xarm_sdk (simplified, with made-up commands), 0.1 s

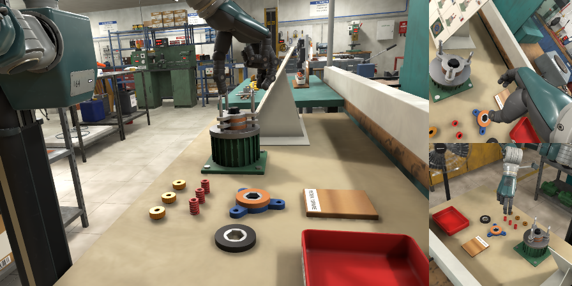R 506 -205 207, -1 1 -100, 89 45 0, 66, tips 15 6 124, 24 87 125, 6 87 125, -10 40 66, -22 39 59. Base. Camera 484 -772 264, -6 96 -28, 100 5 -7
arm.set_servo_cartesian([505.7, -204.6, 206.8, -179.7, -0.5, 116.7])
arm.set_gripper_position(585)
arm.move_thumb(15.1, 6.2, 124.5)
arm.move_index(23.7, 87.3, 125.3)
arm.move_middle(6.0, 87.2, 125.3)
arm.move_ring(-9.5, 40.4, 65.7)
arm.move_little(-21.6, 39.0, 59.3)
base.move(0.0, 0.0, 0.0)

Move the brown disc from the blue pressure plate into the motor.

arm.set_servo_cartesian([510.4, -244.4, 173.7, -179.7, 0.0, 116.2])
arm.set_gripper_position(589)
arm.move_thumb(15.2, 6.4, 124.5)
arm.move_index(24.2, 86.6, 125.3)
arm.move_middle(6.0, 87.7, 125.3)
arm.move_ring(-9.5, 40.4, 65.3)
arm.move_little(-21.4, 39.1, 59.0)
